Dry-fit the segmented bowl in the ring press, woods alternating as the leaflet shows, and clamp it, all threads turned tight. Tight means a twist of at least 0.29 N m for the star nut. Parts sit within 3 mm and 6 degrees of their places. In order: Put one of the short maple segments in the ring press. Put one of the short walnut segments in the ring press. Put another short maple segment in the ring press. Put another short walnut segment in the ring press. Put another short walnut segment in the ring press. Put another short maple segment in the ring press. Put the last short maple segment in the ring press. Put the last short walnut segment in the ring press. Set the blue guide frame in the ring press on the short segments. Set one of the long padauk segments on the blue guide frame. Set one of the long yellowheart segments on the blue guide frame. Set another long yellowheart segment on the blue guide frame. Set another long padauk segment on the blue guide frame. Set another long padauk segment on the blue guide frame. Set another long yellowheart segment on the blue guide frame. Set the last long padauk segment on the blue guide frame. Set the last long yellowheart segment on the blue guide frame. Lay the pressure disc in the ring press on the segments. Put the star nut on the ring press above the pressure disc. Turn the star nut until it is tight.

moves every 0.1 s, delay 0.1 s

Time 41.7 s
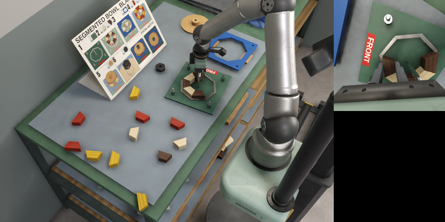C553 R532781513500600500495500400029e581658472

hold
hold
hold
R500493500
R500481500500499500500
R500466500500496500500
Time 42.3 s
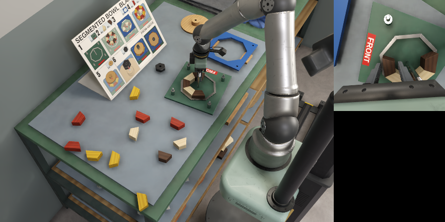C553 R532780513500600500495500400044e581658471

R500452499500491500500
R498443498500488500500
R496441496500486500500
R487453487499485500500
R473475471499484500500
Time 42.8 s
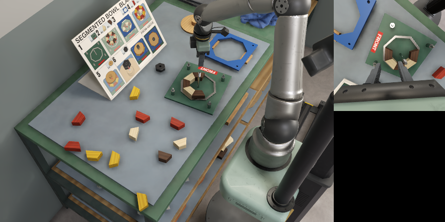C553 R531754512500600500512500401044e586648457

R462492461500483500500e491496491
R459499456500482499500
R459500456499481500500
R458500455500481500500
R459500456500481500500
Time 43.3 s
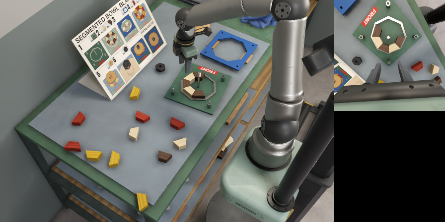C553 R510748489501600500547499412044e579646451

R458500456499480501500
R458500457499480501500
R459500456500481500500e477509509
R459501455500481500500
R458500456500481501500
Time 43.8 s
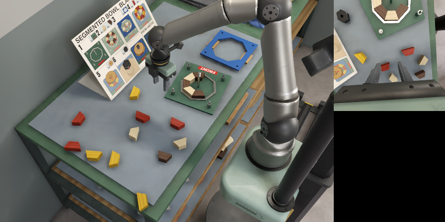C553 R490748467501600500574499432044e569649453

R458500456500482501500
R459500456500482500500
R466512463500483500500
R477532475500484501500
R488548488499486501500e473524515
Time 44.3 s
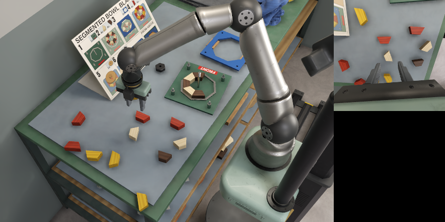C553 R468750443501600500592499462044e551656456

R495556495499487500500e476526518
R498551498500490500500e479523514
R500538499500493501500
R501523500500496501500
R501510501
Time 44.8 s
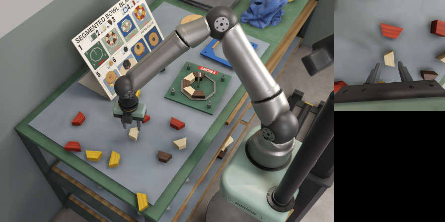C553 R465776440500600500599500483044e537669463

R500502500
hold
hold
R500506501
R500511501
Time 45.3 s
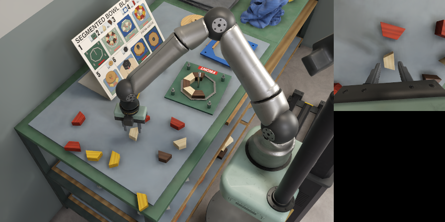C553 R465779440500600500599500484044e537670463

R500513500
R500511500
R500509500
R500505500
R500502500
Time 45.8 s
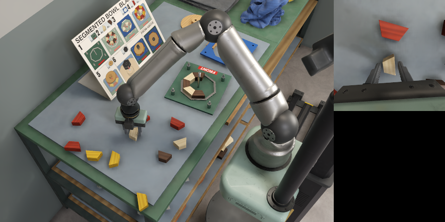C553 R465784440500600500599500484044e535672464

hold
hold
hold
R500500500500500500474
hold
hold
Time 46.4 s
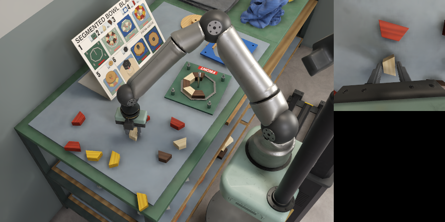C553 R465784440500600500599500484029e534673464

hold
R500493500
R501482501500501500500
R510472507500504500500
R523467515500507500500
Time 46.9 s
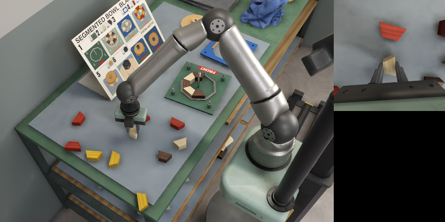C553 R467777441500600500598500481029e539668463

R536469523500509500500
R544478529500511499500
R548488531499512499500e545479499
R549493532499513500500e544482497
R550496533500514499500e541483492
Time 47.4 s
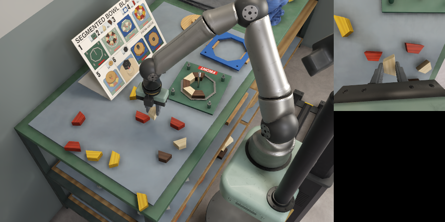C553 R487767455500600500593500463029e558656462

R549498532500514499500e536485490
R549500533500514500500
R550501533500513500500
R550501532500513499500
R550502532500513499500
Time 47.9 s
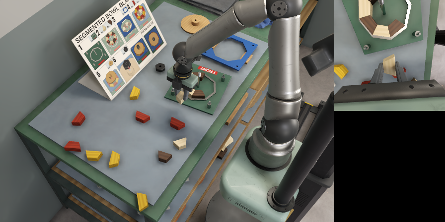C553 R517766475500600499579500438029e582647455

R549505532500512499500
R547508531501510500500
R538512525501507500500
R525515516500505500500
R512514508
